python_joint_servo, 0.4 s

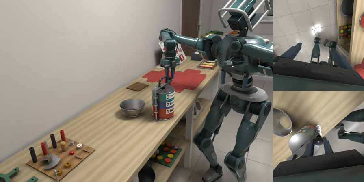R joints 113 48 -103 108 -74 90 155, 429 -201 1033, 0 0 -100, -99 12 0, 29. L joints 104 49 -80 130 -69 100 -97, 314 161 1061, 0 0 -100, 0 -100 0, 110. Torso joints 380. Base. Camera 1310 793 1526, -49 -77 -40, -83 55 -5
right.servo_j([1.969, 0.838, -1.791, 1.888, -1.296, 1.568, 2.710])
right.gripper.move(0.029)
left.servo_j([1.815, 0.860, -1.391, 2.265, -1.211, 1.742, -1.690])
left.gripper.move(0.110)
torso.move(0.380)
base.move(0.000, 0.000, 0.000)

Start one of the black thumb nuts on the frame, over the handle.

right.servo_j([1.918, 0.843, -1.727, 1.890, -1.322, 1.604, 2.075])
right.gripper.move(0.044)
